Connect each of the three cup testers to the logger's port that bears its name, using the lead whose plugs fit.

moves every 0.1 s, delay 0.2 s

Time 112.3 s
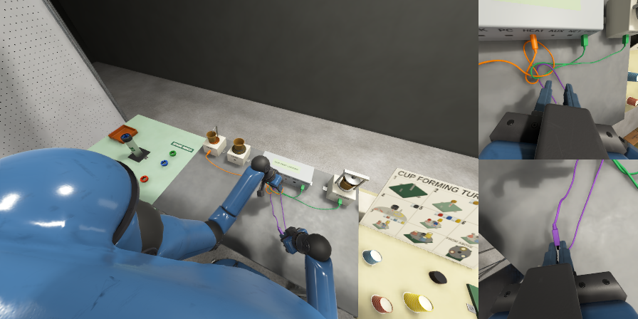C551 R548691295480591535585498552009e551654197 L547678345548588500565464434027e472652285

R506496520512476498500 L505502477491509493500
R506496521513476498500 L508509490
R507496521514477498500 L506507497
R507496520515478497500 L503502499
R506495520516479497500 L500500500500500499500
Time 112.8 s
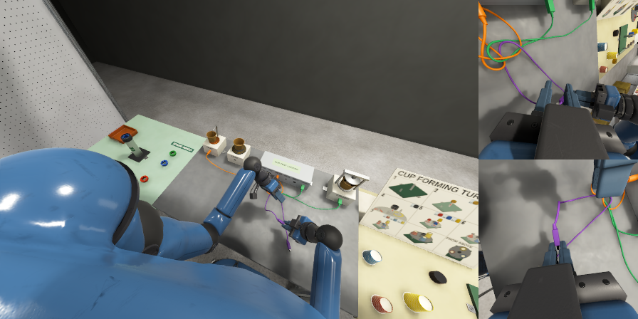C551 R551690307464583542552481583009e550656207 L548676330559576473544441432027e469653283

R506495520517479497500 L499500500
R506496520517480496500 L499500500500500500500
R506496520518481496500
R507495520519481496500
R507495520519482496500
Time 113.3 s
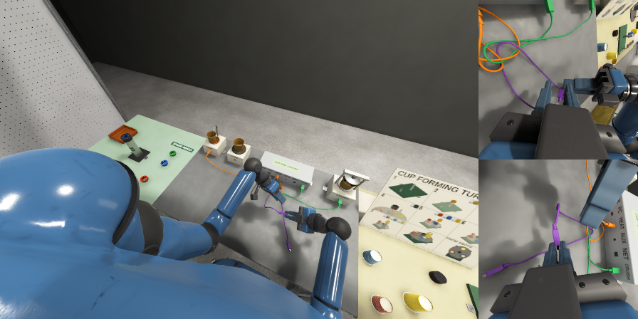C551 R555687319450572548515452586009e553656218 L548677330560575472543441432027e469653283

R506495519519484495500
R505496517517486495500
R504497513513490497500
R503497508509493498500
R501498504
